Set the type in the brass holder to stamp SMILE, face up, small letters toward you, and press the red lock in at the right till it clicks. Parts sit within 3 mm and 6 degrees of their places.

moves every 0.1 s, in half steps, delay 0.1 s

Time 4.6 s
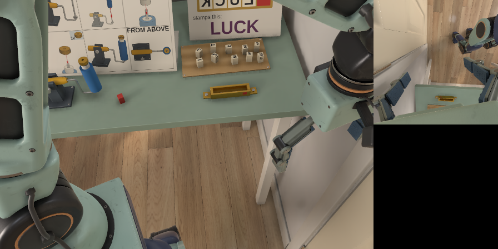C555 R543622322501600500407501463138e465513311

hold
R494502509
R482508525
R468514547498502501500
R458518565498504501500
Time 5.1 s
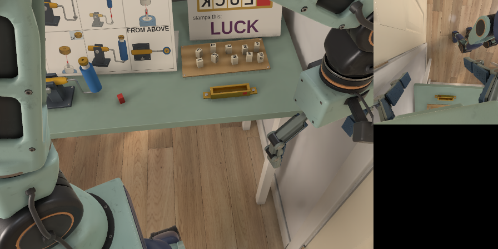C555 R540623326500600500407500463138e464513311

R450522579500504500500
R445524583
R444524585500504500500
R442526586
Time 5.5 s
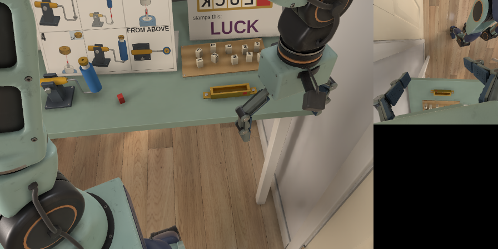C555 R529628343500600499406500466138e460512314

R444526585503504501500
R444526585503504501500
R445524583500504500500
R444524585500504500500
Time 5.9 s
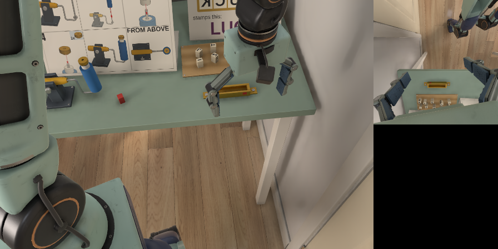C555 R517634362500600500405500469138e458513321

R444524585
R444526585501504502500
R444526585501504502500
R445524583502504499500
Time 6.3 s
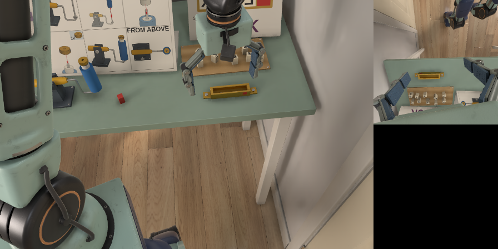C555 R505640381500600499404500472138e456517330

R445524583502504499500
R444524585
R446526584501504502500
R447524579
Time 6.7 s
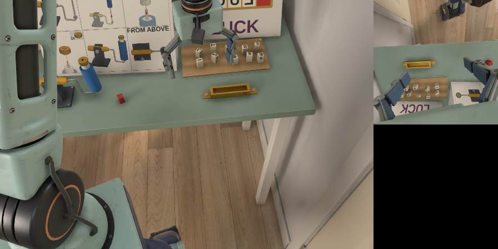C555 R493645399500600499403500474138e453522341

R456520566503502501500
R467514550502502499500
R483508529
R493502511
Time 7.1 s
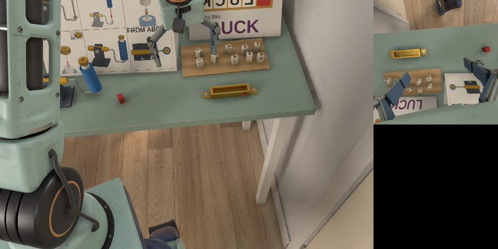C555 R484649412500600499403500477138e450528350

hold
hold
R500500500
B500498500
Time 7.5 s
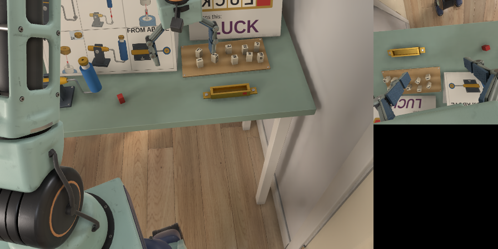C555 R484649413500600500403500477138e450528350

B500493500
B500485500
B500478500
B500473499
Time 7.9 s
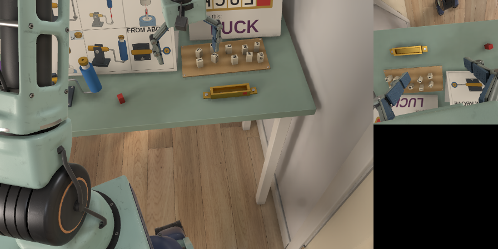C555 R488649414501600500403500477138e452528351

B500470499
B500468500
B500466500
B500468499
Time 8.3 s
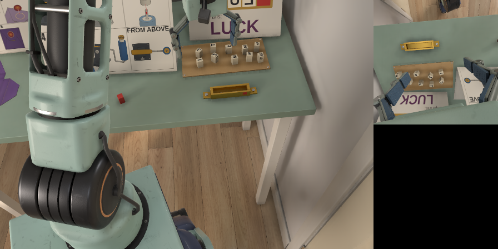C555 R500649419500600500403500477138e464528356

B500471499
B500476500
B500482500
B500488500
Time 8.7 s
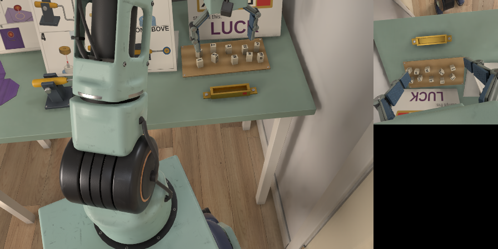C555 R512649424500600500403500477138e476528361

hold
R500500500
hold
hold
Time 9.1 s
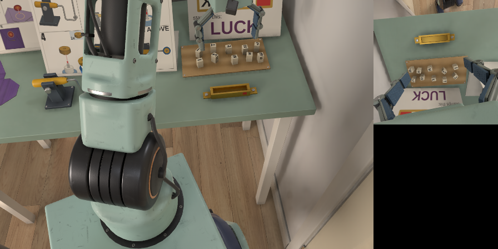C555 R514649424500600500403500477138e479528362

hold
hold
hold
R513508506500480500460
R530518515501456502460
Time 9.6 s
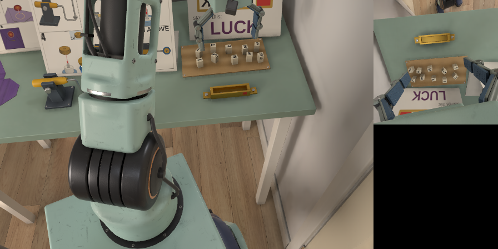C555 R514649425500600500403500475138e479528362

R545528524501432502460
R557536528501414502460
R561540531503406501460
R563540530503404501460
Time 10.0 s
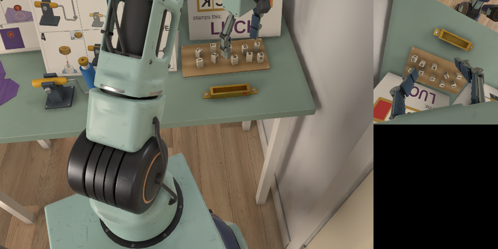C555 R525656430500600499431499428095e489535366

R563538530502404499460
R561536531502406499460
R551530525503424501469
R536522518503446501500
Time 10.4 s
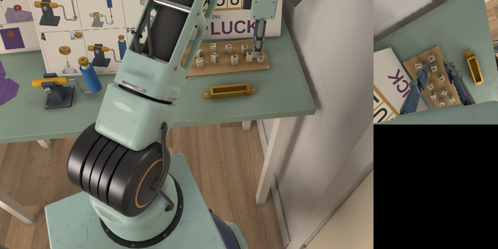C555 R538664436500600499495499400037e503547370

R517510508502472499500
R507504503502490499500
hold
hold
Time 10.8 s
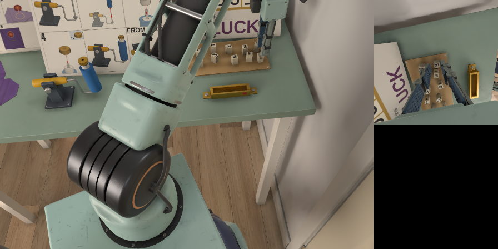C555 R542666438500600499513499401028e508552370

hold
hold
R498500501
R497500499
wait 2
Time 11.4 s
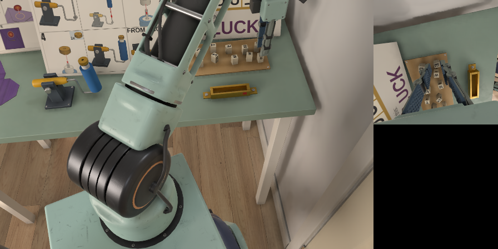C555 R541666438500600500513500401028e508551370

hold
R499510498501500497500
R498522497501502497500
R499526498502502499500
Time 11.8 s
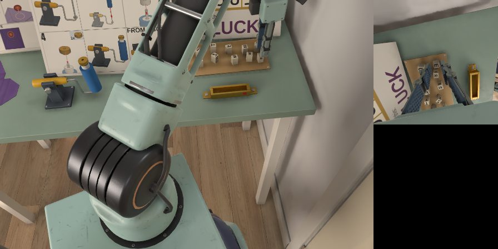C555 R541668437501600500513500401028e508551370

R502524499
R502516499
R500508500
hold
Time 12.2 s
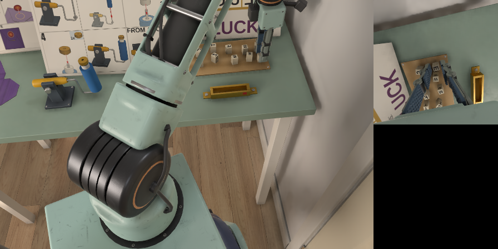C555 R541672437501600501512500401028e508553371

hold
R500500500500500500484
hold
hold
hold
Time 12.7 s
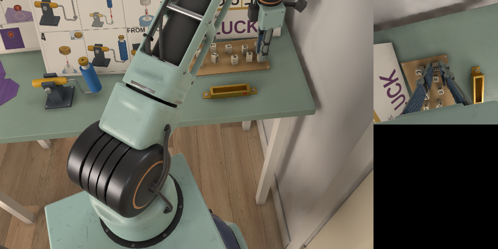C555 R541672437501600501512500401018e508553371

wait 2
R500498500500500500492
R500490500
R500480500
R500468500
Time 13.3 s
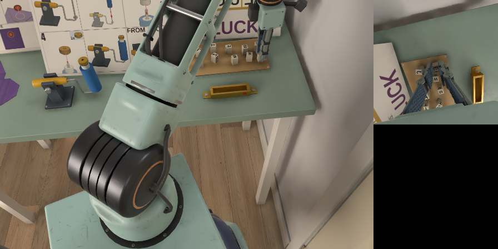C555 R541671437501600501512501401017e508553371

R496464498
R482468485
R465476470500502500500
R441480449500504500500
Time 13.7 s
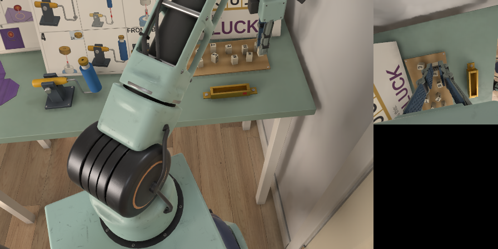C555 R540665436501600501512501401017e507548369

R425482435498504501500
R420486430498504501500
R419492428498504501500
R420500427498504501500
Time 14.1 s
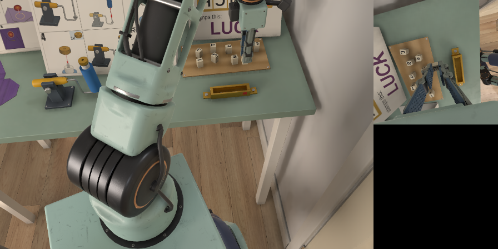C555 R525661423501600501509501400017e498534361

R422504430497504502500
R435510444
R454512460498502501500
R478508479
